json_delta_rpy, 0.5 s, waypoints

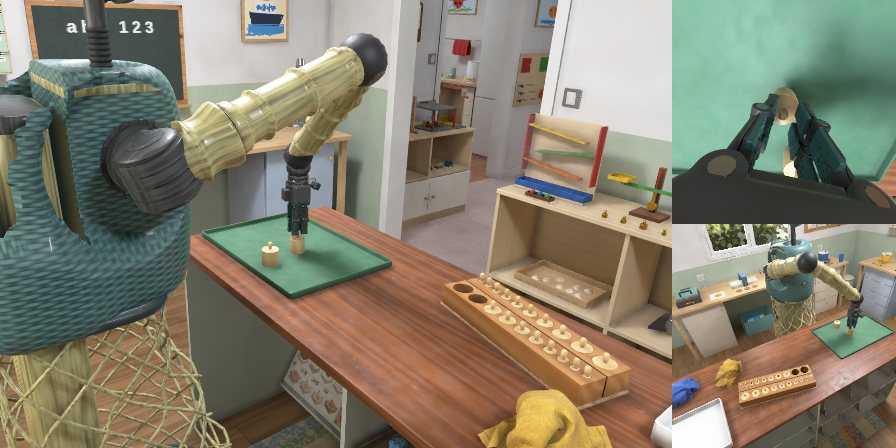R 618 165 89, -1 -1 -100, -21 -98 1, 24. Base. Camera -284 -1191 727, 57 74 -36, 80 -60 3

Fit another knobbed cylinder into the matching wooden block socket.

{"arm": {"position": {"x": -0.1, "y": 0.5, "z": -12.5}}}
